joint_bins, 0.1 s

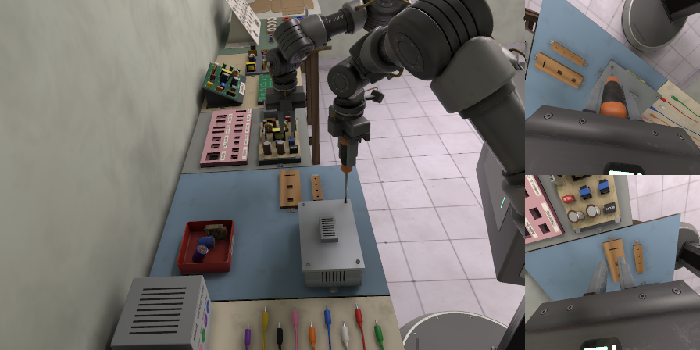R joints 121 15 -132 69 -69 39 36, 636 -248 171, 1 0 -100, -97 -25 -1, 20. L joints 142 -13 -125 96 -36 46 -119, 440 -60 216, 0 0 -100, -59 81 0, 29. Torso joints 627. Camera 360 726 782, 28 -74 -61, -95 -29 -10

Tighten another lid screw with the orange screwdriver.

128 128 128 129 128 128 128 46 131 125 123 128 135 130 90 1 128
